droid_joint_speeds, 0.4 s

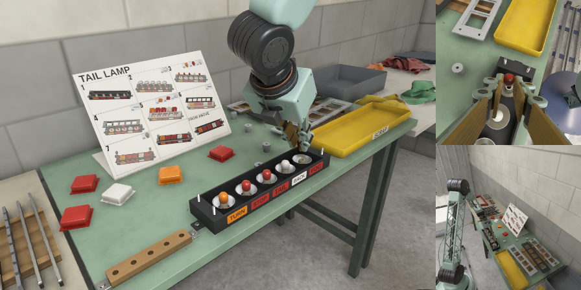R joints -9 28 122 -35 58 -27, 550 -84 90, -27 -53 -80, -89 46 -1, 20. Torso joints 25. Base. Camera 606 619 444, 19 -86 -46, -98 -19 -5

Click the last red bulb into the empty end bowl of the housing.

[-0.02, 0.07, 0.02, -0.06, 0.00, 0.09, 0.92, 0.000, 0.000, 0.000, 0.000]
